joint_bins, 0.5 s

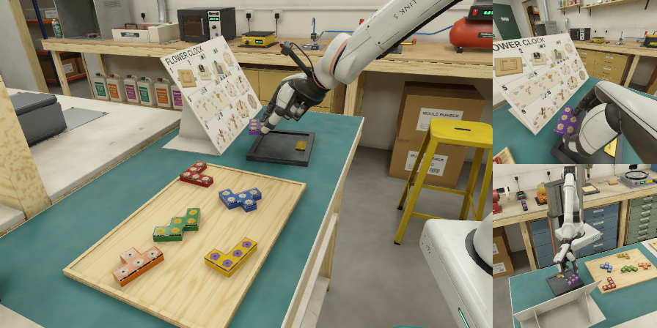R joints 40 2 129 84 -7 -25, 534 -371 87, 58 5 -81, 8 -100 0, 29, tips 21 32 176, 22 101 178, 9 64 89, -15 61 79, -31 59 72. Torso joints 466. Camera 468 472 424, 13 -87 -48, -99 -13 -3

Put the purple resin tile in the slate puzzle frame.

135 145 124 128 99 163 25 128 128 128 128 128 128 128 128 128 128 128 128 128 128 128 128
